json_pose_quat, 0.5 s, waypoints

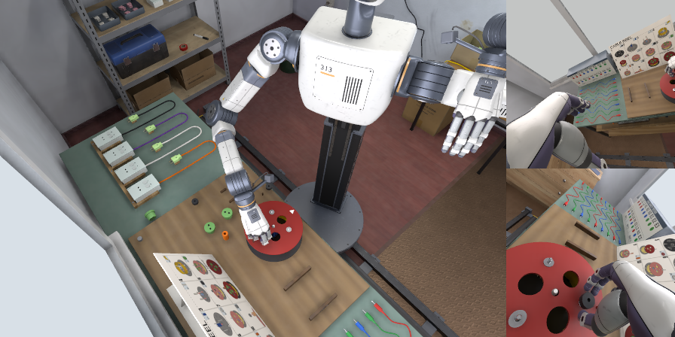R 489 -103 106, 0 -1 -100, 57 82 -1, 32, tips 15 23 124, 24 70 126, 6 70 125, -10 41 61, -21 39 56. L 250 299 569, 0 0 -100, -100 0 0, 96, tips 15 12 123, 21 -106 124, 4 -106 125, -13 -107 122, -28 -104 102. Base. Camera 908 164 1177, -49 -32 -81, -46 89 -7
{"right": {"position": [0.489, -0.103, 0.106], "rotation": [0.001, 0.299, 0.954, -0.006], "gripper": 0.032, "thumb": [0.015, 0.023, 0.124], "index": [0.024, 0.070, 0.126], "middle": [0.006, 0.070, 0.125], "ring": [-0.010, 0.041, 0.061], "little": [-0.021, 0.039, 0.056]}, "left": {"position": [0.250, 0.299, 0.569], "rotation": [0.000, -0.707, 0.707, 0.000], "gripper": 0.096, "thumb": [0.015, 0.012, 0.123], "index": [0.021, -0.106, 0.124], "middle": [0.004, -0.106, 0.125], "ring": [-0.013, -0.107, 0.122], "little": [-0.028, -0.104, 0.102]}, "base": [0.000, 0.000, 0.000]}

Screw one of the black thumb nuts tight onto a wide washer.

{"right": {"position": [0.490, -0.102, 0.106], "rotation": [-0.002, -0.237, 0.972, -0.002], "gripper": 0.019, "thumb": [0.015, 0.029, 0.125], "index": [0.024, 0.063, 0.126], "middle": [0.006, 0.064, 0.125], "ring": [-0.010, 0.040, 0.066], "little": [-0.021, 0.039, 0.060]}, "left": {"position": [0.250, 0.300, 0.569]}, "base": [0.001, 0.000, 0.001]}
